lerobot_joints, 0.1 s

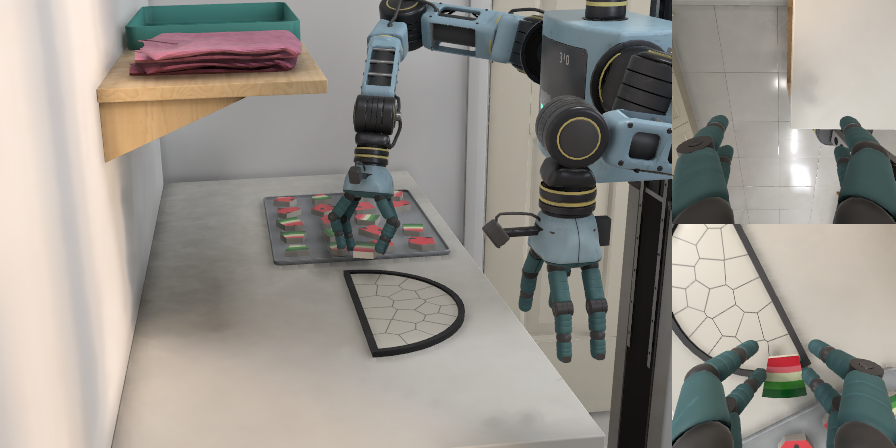R joints 103 42 -121 118 -97 48 -76, 422 -76 69, 14 29 -95, 90 -45 0, 51, tips 19 -34 131, 19 33 131, -19 27 134, -19 -28 134. L joints 107 116 -100 124 -93 99 -82, 282 480 162, 0 0 -100, 0 -100 0, 112, tips 19 66 131, 19 -66 131, -19 -66 131, -19 66 131. Torso joints 632. Base. Camera 637 1388 602, -11 -94 -32, -99 12 -2
{"right_j1.pos": 102.7, "right_j2.pos": 41.5, "right_j3.pos": -121.0, "right_j4.pos": 118.4, "right_j5.pos": -97.1, "right_j6.pos": 47.6, "right_j7.pos": -76.0, "right_grip.pos": 46, "right_thumb_x.pos": 18.6, "right_thumb_y.pos": -33.9, "right_thumb_z.pos": 130.8, "right_index_x.pos": 18.6, "right_index_y.pos": 33.2, "right_index_z.pos": 131.2, "right_middle_x.pos": -18.6, "right_middle_y.pos": 27.5, "right_middle_z.pos": 133.9, "right_ring_x.pos": -18.6, "right_ring_y.pos": -27.6, "right_ring_z.pos": 133.9, "left_j1.pos": 107.4, "left_j2.pos": 116.5, "left_j3.pos": -99.8, "left_j4.pos": 124.2, "left_j5.pos": -93.1, "left_j6.pos": 99.2, "left_j7.pos": -81.8, "left_grip.pos": 100, "left_thumb_x.pos": 18.6, "left_thumb_y.pos": 66.1, "left_thumb_z.pos": 131.0, "left_index_x.pos": 18.6, "left_index_y.pos": -66.1, "left_index_z.pos": 131.0, "left_middle_x.pos": -18.6, "left_middle_y.pos": -66.1, "left_middle_z.pos": 131.0, "left_ring_x.pos": -18.6, "left_ring_y.pos": 66.1, "left_ring_z.pos": 131.0, "t1.pos": 631.9, "forward.pos": 0.0, "left.pos": 0.0, "turn_left.pos": 0.0}

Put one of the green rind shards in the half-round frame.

{"right_j1.pos": 100.2, "right_j2.pos": 38.0, "right_j3.pos": -119.8, "right_j4.pos": 113.8, "right_j5.pos": -90.3, "right_j6.pos": 45.8, "right_j7.pos": -93.6, "right_grip.pos": 46, "right_thumb_x.pos": 18.6, "right_thumb_y.pos": -33.5, "right_thumb_z.pos": 131.7, "right_index_x.pos": 18.6, "right_index_y.pos": 34.0, "right_index_z.pos": 130.8, "right_middle_x.pos": -18.6, "right_middle_y.pos": 13.8, "right_middle_z.pos": 131.2, "right_ring_x.pos": -18.6, "right_ring_y.pos": -13.9, "right_ring_z.pos": 131.2, "left_j1.pos": 107.4, "left_j2.pos": 116.5, "left_j3.pos": -99.8, "left_j4.pos": 124.3, "left_j5.pos": -93.1, "left_j6.pos": 99.2, "left_j7.pos": -81.8, "left_grip.pos": 100, "left_thumb_x.pos": 18.6, "left_thumb_y.pos": 66.1, "left_thumb_z.pos": 131.0, "left_index_x.pos": 18.6, "left_index_y.pos": -66.1, "left_index_z.pos": 131.0, "left_middle_x.pos": -18.6, "left_middle_y.pos": -66.1, "left_middle_z.pos": 131.0, "left_ring_x.pos": -18.6, "left_ring_y.pos": 66.1, "left_ring_z.pos": 131.0, "t1.pos": 631.7, "forward.pos": 0.0, "left.pos": 0.0, "turn_left.pos": 0.0}
